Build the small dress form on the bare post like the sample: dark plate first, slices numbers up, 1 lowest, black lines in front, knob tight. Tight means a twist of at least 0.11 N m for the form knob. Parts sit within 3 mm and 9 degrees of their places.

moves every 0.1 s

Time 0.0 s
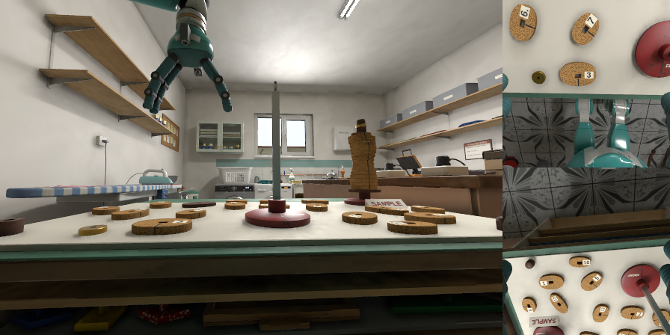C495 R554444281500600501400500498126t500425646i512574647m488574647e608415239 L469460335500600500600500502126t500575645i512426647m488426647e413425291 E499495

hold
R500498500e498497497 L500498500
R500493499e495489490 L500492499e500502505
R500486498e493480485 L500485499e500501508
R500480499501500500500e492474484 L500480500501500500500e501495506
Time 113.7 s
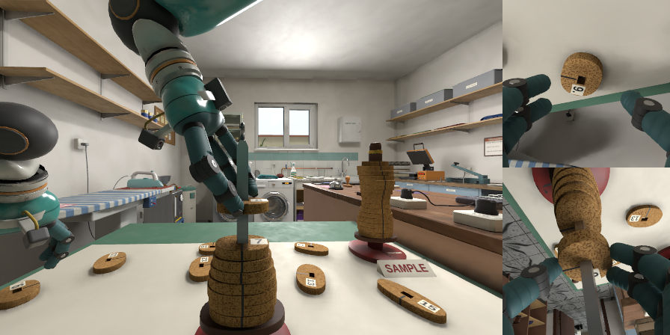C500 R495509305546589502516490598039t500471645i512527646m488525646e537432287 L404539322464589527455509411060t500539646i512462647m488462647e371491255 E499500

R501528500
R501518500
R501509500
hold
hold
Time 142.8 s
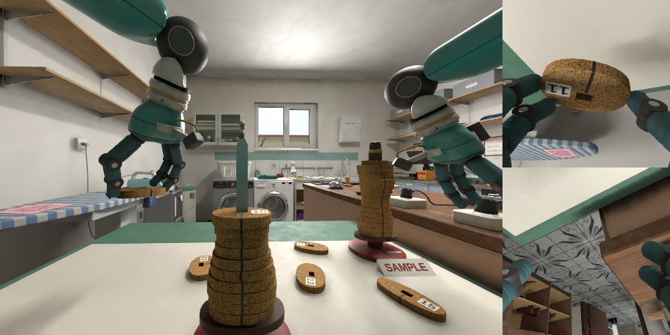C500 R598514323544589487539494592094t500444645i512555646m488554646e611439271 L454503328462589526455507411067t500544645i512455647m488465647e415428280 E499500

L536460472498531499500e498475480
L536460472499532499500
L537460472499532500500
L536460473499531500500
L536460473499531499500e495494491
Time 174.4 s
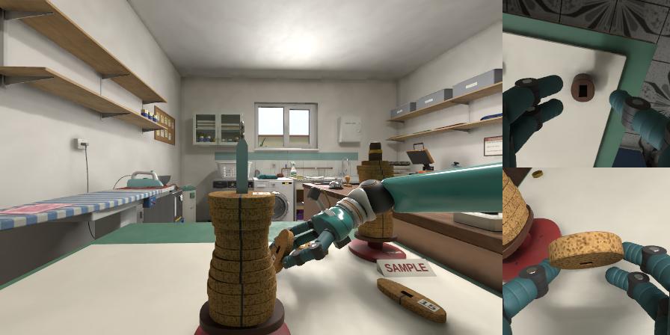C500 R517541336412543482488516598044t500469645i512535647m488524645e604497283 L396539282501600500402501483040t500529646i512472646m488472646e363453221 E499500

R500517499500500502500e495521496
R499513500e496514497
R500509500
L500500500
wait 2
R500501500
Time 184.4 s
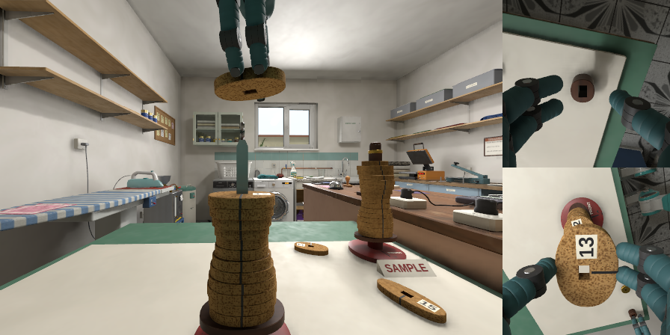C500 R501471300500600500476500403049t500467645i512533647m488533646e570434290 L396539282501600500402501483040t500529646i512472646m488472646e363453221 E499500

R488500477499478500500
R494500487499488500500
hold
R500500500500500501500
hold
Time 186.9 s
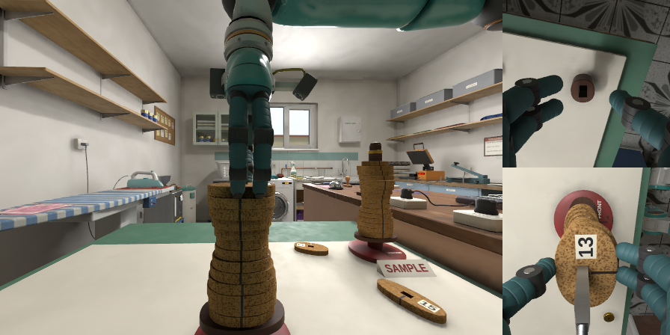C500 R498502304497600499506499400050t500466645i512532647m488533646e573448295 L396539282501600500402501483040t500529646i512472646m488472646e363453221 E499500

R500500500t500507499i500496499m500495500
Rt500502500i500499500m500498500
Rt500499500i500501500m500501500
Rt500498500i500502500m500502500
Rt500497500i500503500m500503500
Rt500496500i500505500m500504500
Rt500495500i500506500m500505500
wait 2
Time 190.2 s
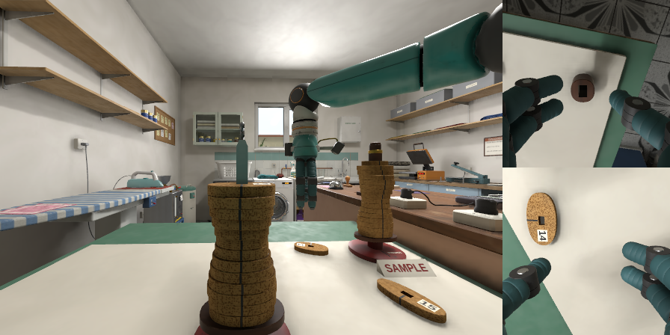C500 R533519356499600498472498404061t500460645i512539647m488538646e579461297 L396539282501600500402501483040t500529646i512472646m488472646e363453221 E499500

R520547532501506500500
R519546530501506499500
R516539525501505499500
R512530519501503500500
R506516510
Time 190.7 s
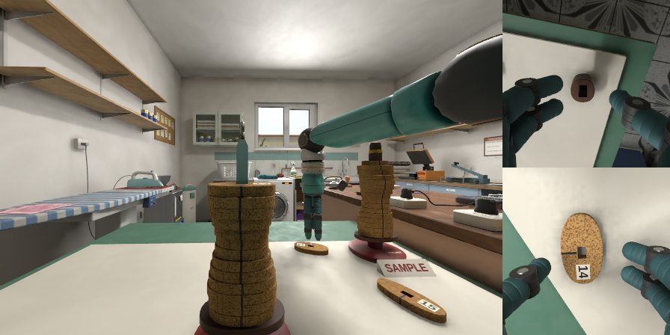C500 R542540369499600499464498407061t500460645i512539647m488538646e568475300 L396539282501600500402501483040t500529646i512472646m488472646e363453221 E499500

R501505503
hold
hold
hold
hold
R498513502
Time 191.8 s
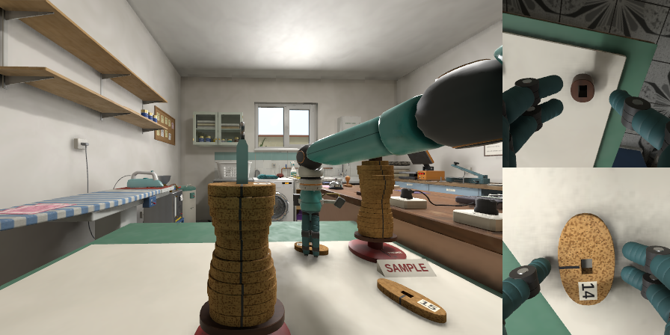C500 R541550371500600499464499407061t500460645i512539647m488538646e563482300 L396539282501600500402501483040t500529646i512472646m488472646e363453221 E499500

hold
Rt500504500i500496500m500496500
Rt500512500i500488500m500488500
Rt500512500i500488500m500488500
Rt500504500i500497500m500497500
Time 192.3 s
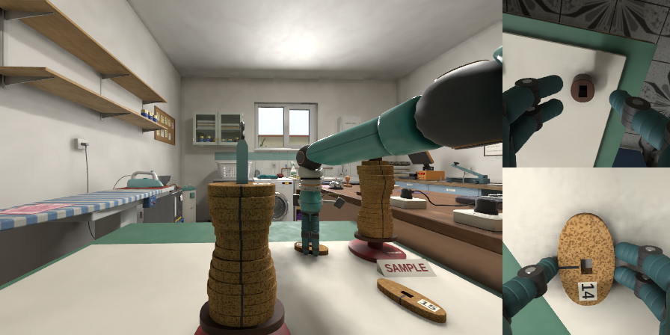C500 R541550371500600499464499407045t500468646i512531647m488531647e563482300 L396539282501600500402501482040t500529646i512472646m488472646e363453221 E499500

Rt500503499i500498499m500498499
Rt500507498i500496499m500496499
Rt500509498i500494499m500494499
Rt500508498m500494499
Rt500509498i500492499m500492499
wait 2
R500493500
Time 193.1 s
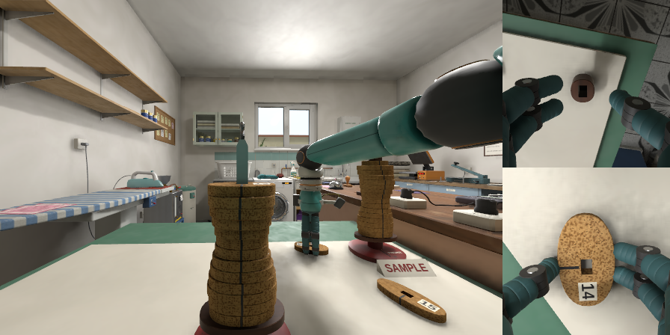C500 R541550371500600499464499407044t500469645i512530647m488530647e563482300 L396539282501600500402501483040t500529646i512472646m488472646e363453221 E499500

R499485500500502500500
R496475500500507500500
R492469498500514500500
R487466497500523499500e499478500
R483467495500529499500e497478499
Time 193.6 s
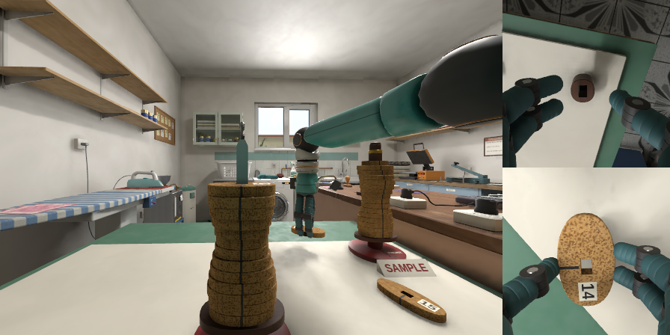C500 R539538370499600499450499413044t500469645i512530647m488530647e564474301 L396539282501600500402501482040t500529646i512472646m488472646e363453221 E499500

R481468493501532500500e500480500
R482468491501533500500e500480500
R483469489500533500500
R482469488500533500500
R482470486500533499500
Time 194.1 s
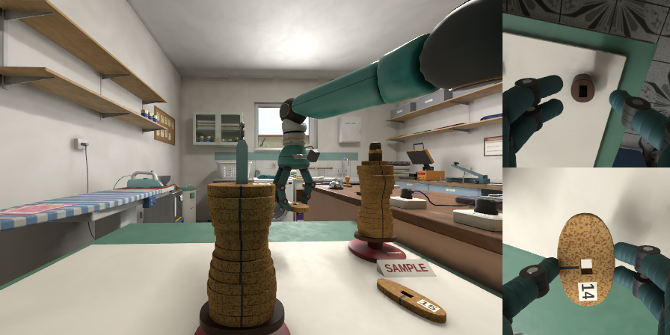C500 R528521366499600500410499457044t500469645i512530647m488530647e564463300 L396539282501600500402501483040t500529646i512472646m488472646e363453221 E499500

R482470484500532499500
R482470482501532500500
R482470480501533500500e502478496
R482471478500533500500
R482471477500533500500
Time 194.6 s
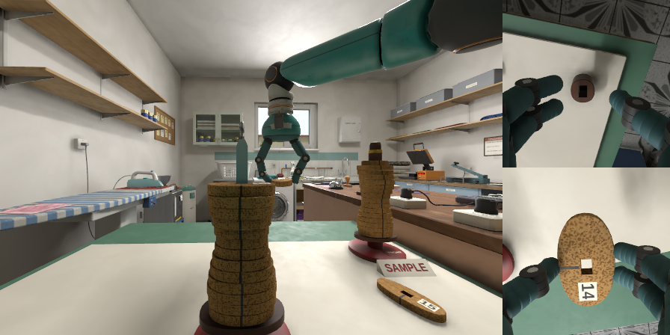C500 R517502355500600500403500523044t500469645i512530647m488530647e565452298 L396539282501600500402501482040t500529646i512472646m488472646e363453221 E499500

R482472475501533500500
R482472473501533500500
R482472471500533500500e500479492
R482472469500533501500e499477492
R482473467501533500500e499478491
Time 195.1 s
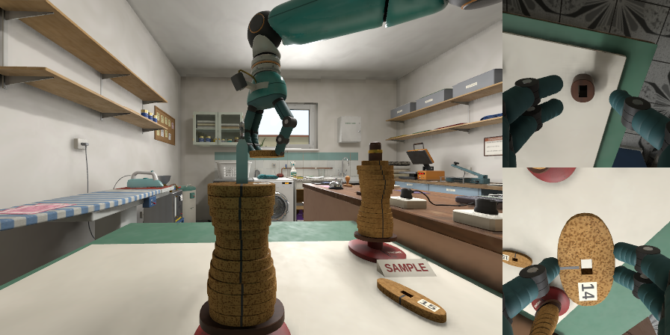C500 R507487339500600501435499576044t500469645i512530647m488530647e565441294 L396539282501600500402501483040t500529646i512472646m488472646e363453221 E499500

R483474466501533500500e498478490
R483474464500533501500e498477489
R483476464500532501500
R485476468501527500500
R490486476499520500500
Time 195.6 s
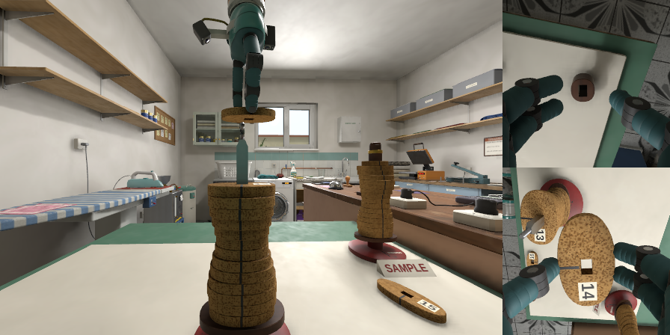C500 R498473320500600502487498599044t500469645i512530647m488530647e564430288 L396539282501600500402501483040t500529646i512472646m488472646e363453221 E499500

R494492487499511500500
hold
R500500500
hold
R500500498500500501500
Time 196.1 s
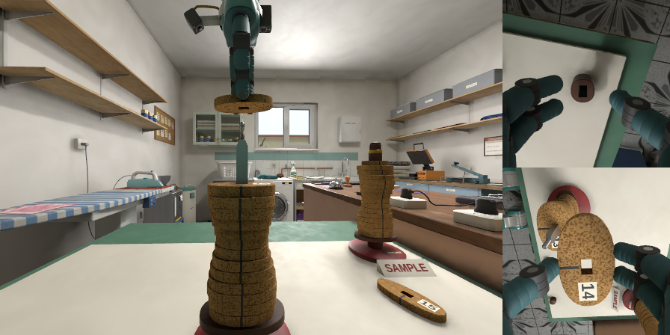C500 R496471317500600501497500600044t500469645i512530647m488530647e563428287 L396539282501600500402501483040t500529646i512472646m488472646e363453221 E499500

R500503488
R501506478
R502509474500499501500e513496496
R501512476
R501513485
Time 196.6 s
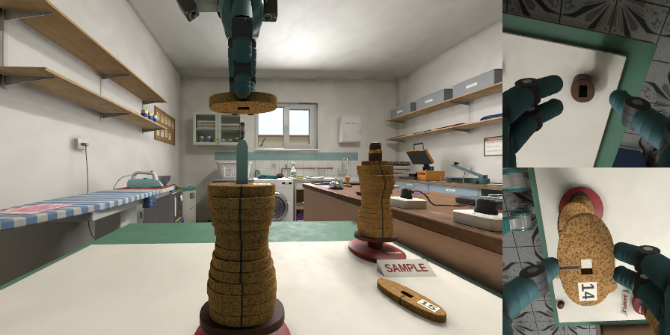C500 R497475306499600501496499600044t500469645i512530647m488530647e568427286 L396539282501600500402501483040t500529646i512472646m488472646e363453221 E499500

R500513495
R500512499
R500512500
R500514500
R500518500
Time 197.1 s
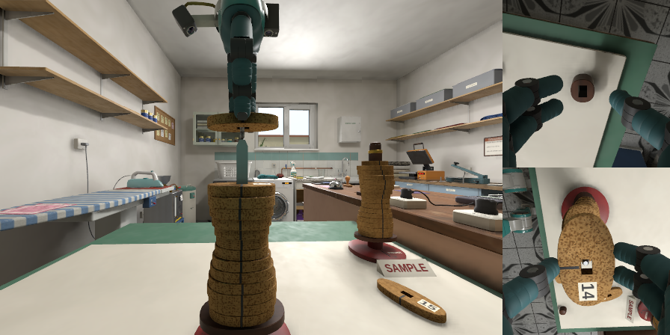C500 R497482305499600501496499600044t500469645i512530647m488530647e569430288 L396539282501600500402501482040t500529646i512472646m488472646e363453221 E499500

R500518500
R500518500
R500522499
R501526500e502508504
R501523500
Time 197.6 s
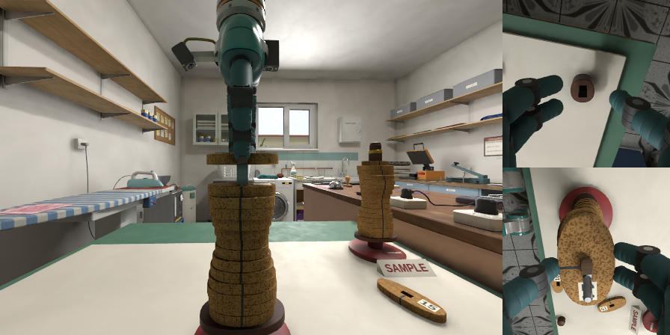C500 R497494305499600501496499600044t500469645i512530647m488530647e570434290 L396539282501600500402501483040t500529646i512472646m488472646e363453221 E499500

R501516500
R501509500
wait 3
R500501500
R500502500
R501502500
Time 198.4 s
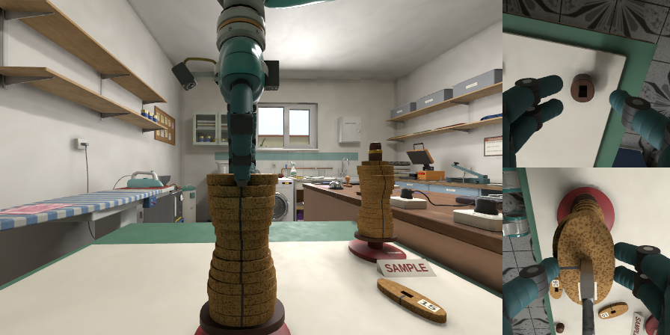C500 R496499305499600501496499600044t500469645i512530647m488530647e570436291 L396539282501600500402501482040t500529646i512472646m488472646e363453221 E499500

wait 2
Rt500504499i500496499m500496499
Rt500501500i500499500m500499500
Rt500499500i500502500m500502500
Rt500497500i500503500m500503500
R500501500t500496500i500504500m500504500
Rt500495500i500505500m500505500
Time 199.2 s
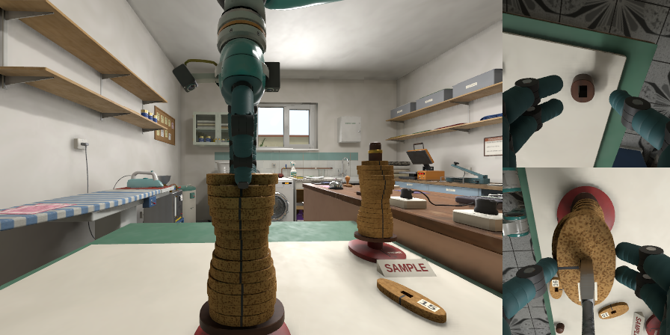C500 R497499305499600501496499600050t500466645i512533647m488533647e570436291 L396539282501600500402501483040t500529646i512472646m488472646e363453221 E499500

hold
hold
hold
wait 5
R500493500
R500481500
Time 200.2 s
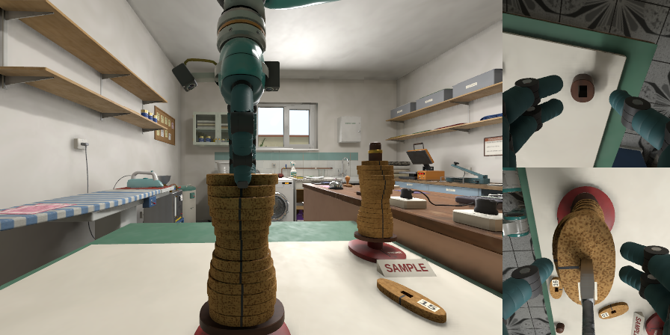C500 R497499305499600501496499600057t500462645i512537647m488537647e570436291 L396539282501600500402501482040t500529646i512472646m488472646e363453221 E499500

R500467500t500502500i500498500m500498500
R500455501t500506499i500496499m500496499
R503455501500498499500t500502500i500499500m500499500e498481489
R509466502500493498500t500499500i500499500e502486491
R519489503501486496500e510497496
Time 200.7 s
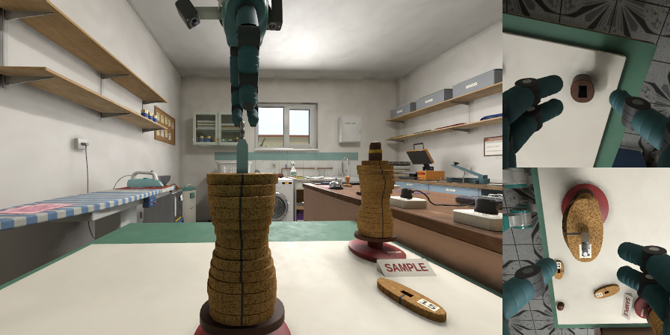C500 R499477305500600501491499600053t500465645i512535646m488535646e570428287 L396539282501600500402501482040t500529646i512472646m488472646e363453221 E499500

R531516505501478494500e521509501
R540535507502473493500
R542538507503472493500
R541539506504471493500
R540538506505471494500
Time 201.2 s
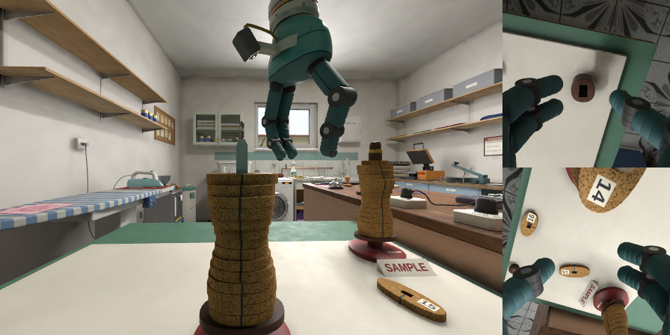C500 R517491308509599508450498587054t500464645i512535646m488535647e586436287 L396539282501600500402502483040t500529646i512472646m488472646e363453221 E499500

R541538505505472495500e538519491
R542538505506472496500e540519486
R542538505507471497500e542520481
R541538505507471498500e544520475
R541538506507471499500
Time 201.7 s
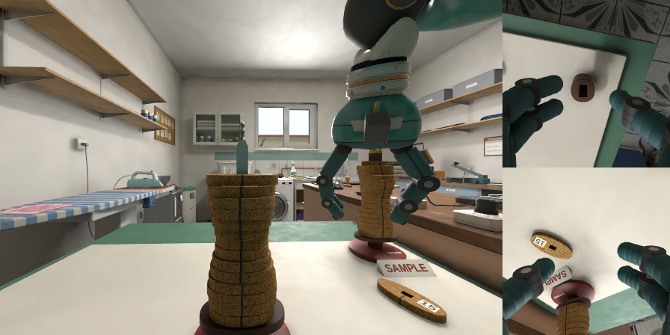C500 R542514312507596528410494543054t500464645i512534646m488535647e609447278 L396539282502600500402502483040t500529646i512472646m488472646e363453221 E499500

R542539505507471500500
R542538505508471501500
R542538505508471502500
R537534505507474503500
R530528505505479503500
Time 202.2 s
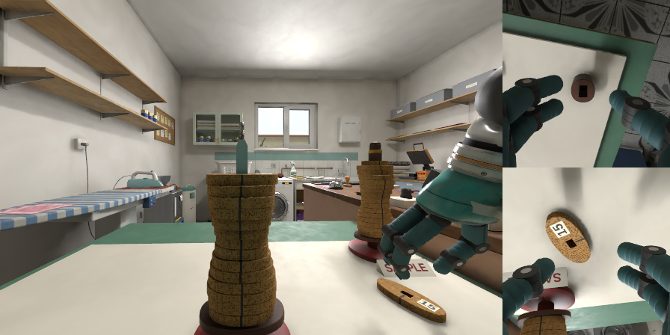C500 R562533316490591540401491495054t500464645i512534646m488535647e630457254 L396539282501600500402502483040t500529646i512472646m488472646e363453221 E499500

R520518503503486502500
R509507501
hold
hold
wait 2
R499500500
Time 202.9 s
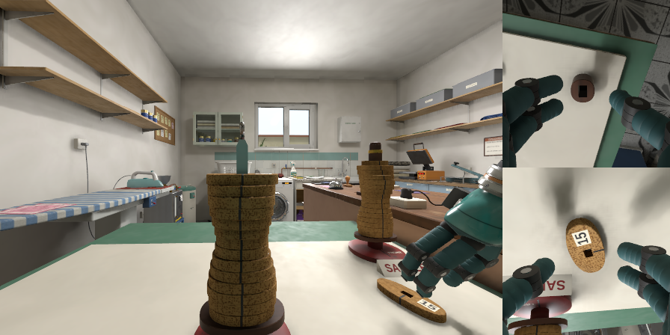C500 R570539317481589541403490478054t500464645i512534646m488535647e632458249 L396539282501600500402501482040t500529646i512472646m488472646e363453221 E499500

R498500500
hold
hold
hold
R497507509
R495514517
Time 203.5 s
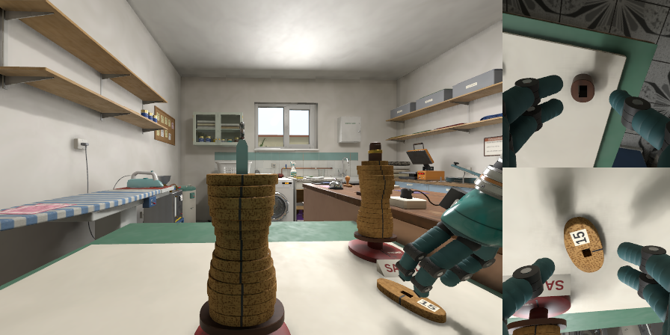C500 R569540317481589541403490478054t500464645i512534646m488535647e632458251 L396539282501600500402501483040t500529646i512472646m488472646e363453221 E499500

R494519517
R496519513
R497516507e495506512
R499510502e497503506
R500505500e499501502
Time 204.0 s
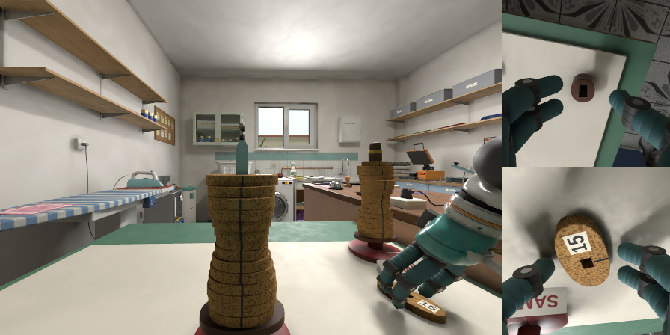C500 R567549324481589541403489478054t500464645i512534646m488535647e629463258 L396539282501600500402501483040t500529646i512472646m488472646e363453221 E499500

hold
Rt500500501
Rt500503501i500496500m500496500
Rt500511501i500488500m500488500
Rt500512500i500488500m500488500
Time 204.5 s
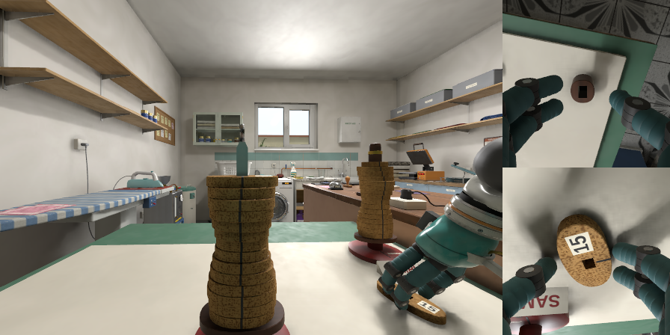C500 R567549324482589542403490478044t500467646i512528647m488529647e629463259 L396540282501600500402501483040t500529646i512472646m488472646e363453221 E499500

Rt500513500i500494500m500489500
Rt500503499m500495500
Rt500503499i500497500m500499500
Rt500507498i500494499m500497499
Rt500511497i500493498m500495498
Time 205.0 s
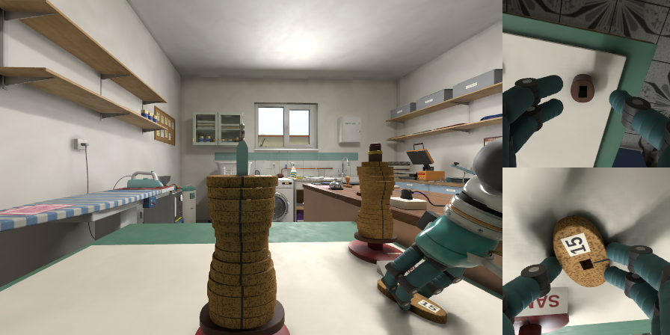C500 R567549324482589542403490478037t500470646i512525647m488523647e629463259 L396540282501600500402501483040t500529646i512472646m488472646e363453221 E499500

Ri500493498
Rm500495498
Ri500493498m500494498
hold
Rt500510498
R499501499
R499495499
R498487499
R493475499500496501500t500507499i500495499m500496499
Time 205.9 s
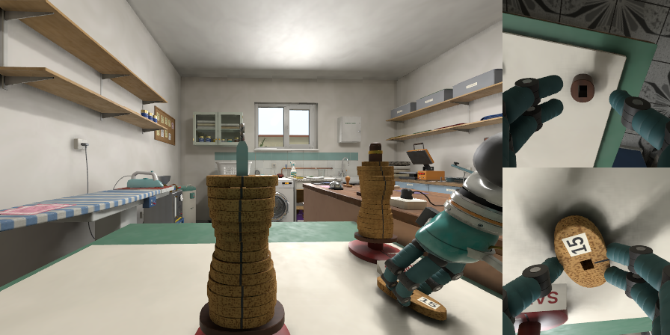C500 R567548324481589541403490478035t500472645i512524647m488523646e629462258 L396540282501600500402501482040t500529646i512472646m488472646e363453221 E499500

R485466499500492500500i500494499
R474462498500487500500
R465460497500483500500
R462460497500481500500
R462460497499480500500
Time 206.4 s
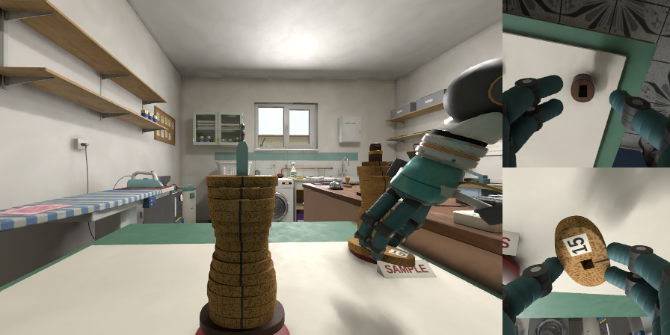C500 R551526323471589536412490454036t500472646i512525647m488524647e626456260 L396540282501600500402501483040t500529646i512472646m488472646e363453221 E499500

R462460497499480500500e485486516
R461460497500480500500e482484518
R461460497500481500500
R461459497500481500500
R462460498500481500500
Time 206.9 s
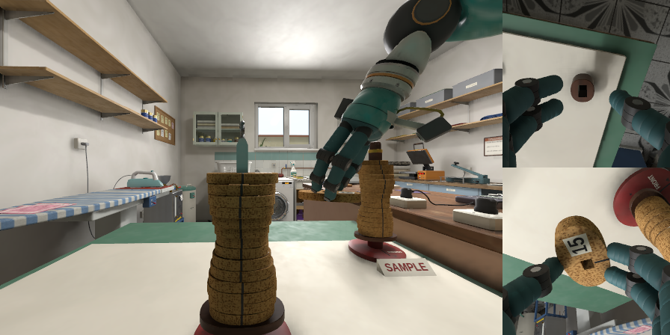C500 R529503320460589522435490425036t500472646i512525647m488524647e617447270 L396539282501600500402501483040t500529646i512472646m488472646e363453221 E499500

R462460498500481500500
R461460497499481500500
R461460497499480500500e466487522
R461461498500480500500e463485520
R462461498500482501500
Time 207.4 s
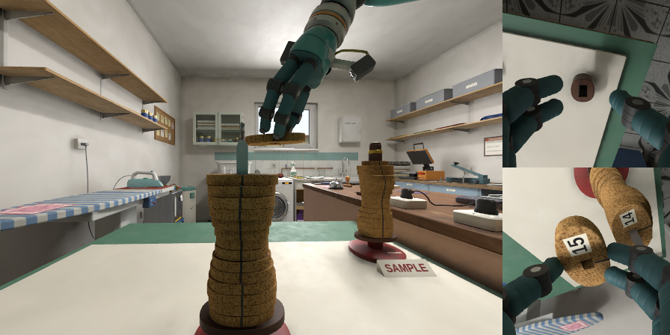C500 R508481318455589506467490406036t500472646i512525647m488524647e599441282 L396539282501600500402501483040t500529646i512472646m488472646e363453221 E499500

R468468498500485501500
R476476498500488500500
R487487499
R496496500
R500500500500500501500
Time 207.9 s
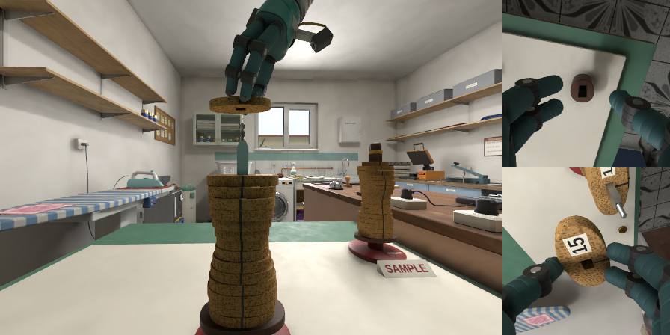C500 R497470317455589497484489402036t500472646i512525647m488524647e588438287 L396540282501600500402501483040t500529646i512472646m488472646e363453221 E499500

R501500500
hold
hold
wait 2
R501501501
hold
